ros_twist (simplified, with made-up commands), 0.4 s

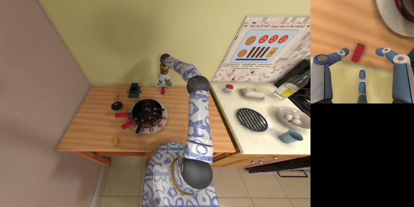R 685 87 100, 8 2 -100, 27 96 4, 74, tips 0 -45 147, 39 23 146, -39 23 146. Base. Head 0 52. Camera 16 151 707, 62 0 -78, 0 -100 0

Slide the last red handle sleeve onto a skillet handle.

twist: {linear: {x: 0.089, y: -0.016, z: -0.116}, angular: {x: -0.05, y: -0.10, z: 0.19}}
gripper: {position: 0.074}
thumb: {thumb_x: 0.000, thumb_y: 0.000, thumb_z: 0.000}
index: {index_x: 0.000, index_y: 0.000, index_z: 0.000}
middle: {middle_x: 0.000, middle_y: 0.000, middle_z: 0.000}
cmd_vel: {linear: {x: 0.000, y: 0.000}, angular: {z: 0.000}}
head: {pan: 0.00, tilt: 0.00}
